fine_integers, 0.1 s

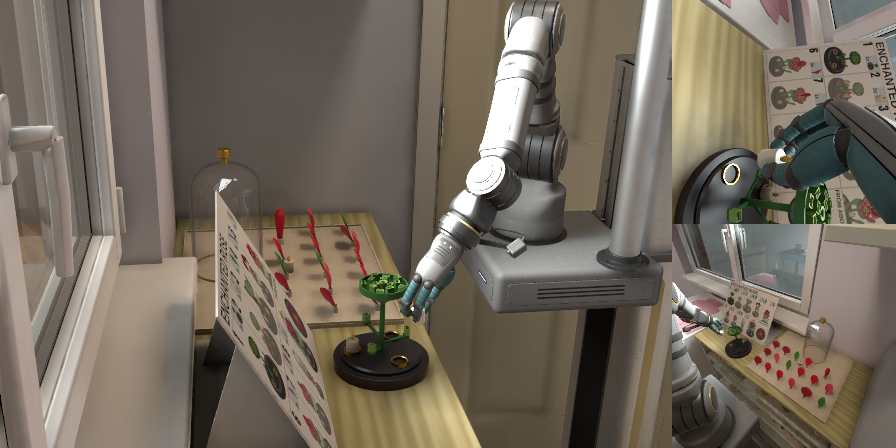R 349 354 127, 22 -22 -95, 74 68 1, 14, tips 12 26 105, 18 52 105, 3 52 105. Base. Camera 625 1455 711, -13 -92 -37, -99 13 1
34919,35393,12651,11431,26013,-1684,1358,1246,2562,10469,1792,5181,10549,348,5179,10509,0,0,0

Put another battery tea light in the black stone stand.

36421,34216,7046,11692,25108,-2043,0,1428,3688,10153,1685,4360,10265,363,4902,10410,-7,-5,-2
